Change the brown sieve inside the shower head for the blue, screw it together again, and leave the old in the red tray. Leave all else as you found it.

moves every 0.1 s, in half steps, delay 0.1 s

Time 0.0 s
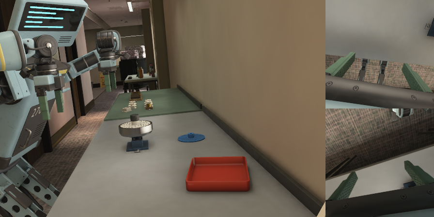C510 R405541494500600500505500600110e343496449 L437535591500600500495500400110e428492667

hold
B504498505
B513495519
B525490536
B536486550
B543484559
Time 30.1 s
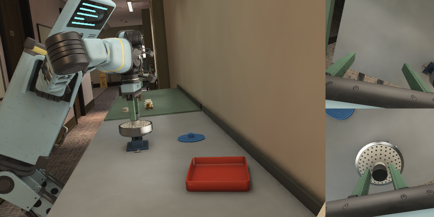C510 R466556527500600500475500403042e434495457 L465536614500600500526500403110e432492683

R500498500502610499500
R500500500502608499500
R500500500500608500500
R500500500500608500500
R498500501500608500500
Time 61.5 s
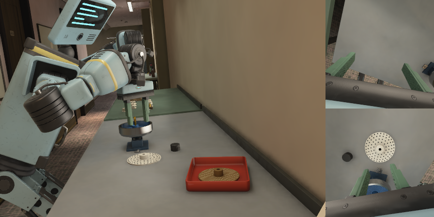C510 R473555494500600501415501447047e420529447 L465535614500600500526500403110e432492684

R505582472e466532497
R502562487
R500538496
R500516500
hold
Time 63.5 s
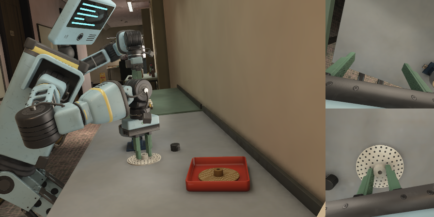C510 R475580489500600500415500447026e412539447 L465535614500600500526500403110e432492683

R500498500
R500482500
R501462502
R500436504
R499414510
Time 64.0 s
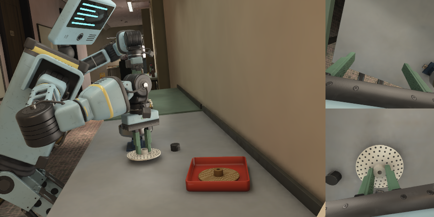C510 R475574489500600500415500447025e412538446 L465535614500600500526500403110e432492683

R495406524
R491410540
R487422558
R485438574500500500500
R480458585
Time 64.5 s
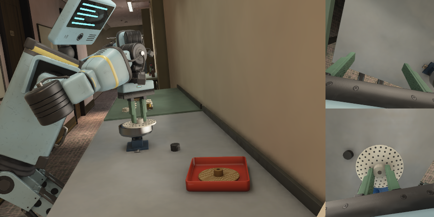C510 R473551501500600499415500447025e421525447 L465535614500600500526500403110e432492683

R478476594502500499500
R480492593e539418528
R482504584e541428534
R487516561e533456529
R493522536
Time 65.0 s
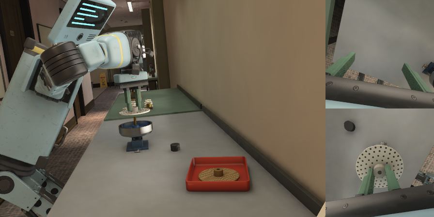C510 R467547524500600499416499446025e432501454 L465535614500600500526500403110e432492683

R497516515
hold
hold
hold
R500510500
R500520500
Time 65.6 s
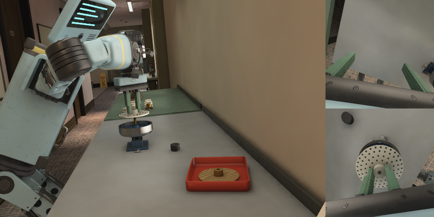C510 R466550528500600500416500446025e435499456 L465535614500600500526500403110e432492683

R500524500
R500524500
R500524500
R500524500
R500524500
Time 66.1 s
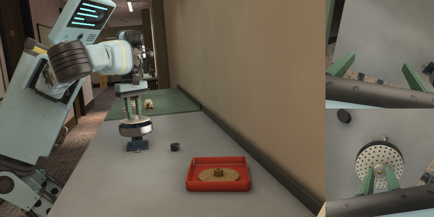C510 R466556528500600500416500446025e435500456 L465535614500600500526500403110e432492683

R500522500
R498512501
hold
R500502500
hold
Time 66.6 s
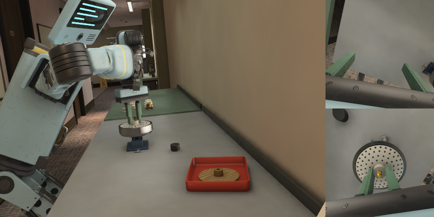C510 R466560528500600500416500446025e436501456 L465535614500600500526500403110e432492683

R500502500500500500527
hold
R502502499
hold
R500498500
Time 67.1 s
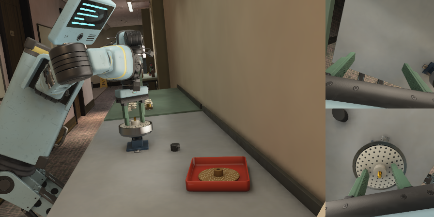C510 R466561528500600500416500446052e436501456 L465535614500600500526500403110e432492683

R500490500
R500478500
R500464500
R503456498
R517452490
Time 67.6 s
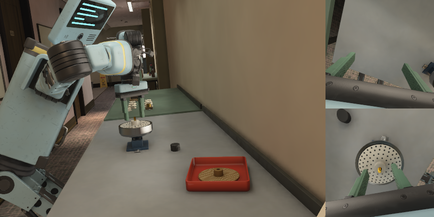C510 R466554527500600500416500446052e435499456 L465535614500600500526500403110e432492683

R535454480
R559468466
R579488452
R587508447498500501500
R587522447
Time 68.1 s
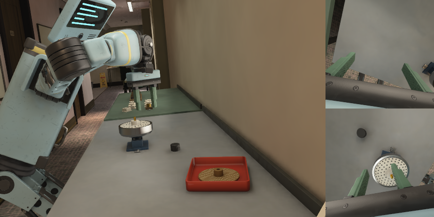C510 R481546519500600501416500446052e435498456 L465535614500600500526500403110e432492683

R580540451
R570558457e517514506
R553576467e520520507
R535584477e517520506
R519572489e511516503
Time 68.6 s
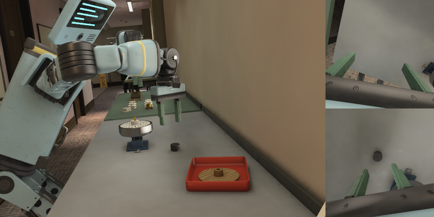C510 R500561508500600500416500446052e439501458 L465535614500600500526500403110e432492684

R505552497
R500526500
R500508500
hold
hold
R500514500
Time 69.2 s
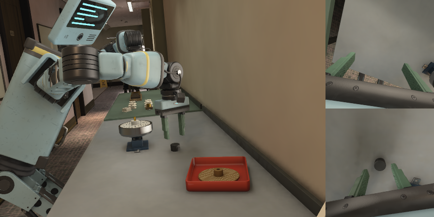C510 R502570507500600500416500446052e441503458 L465535614500600500526500403110e432492683

R498530501
R499540503
R501540502
R500534500
R499524498
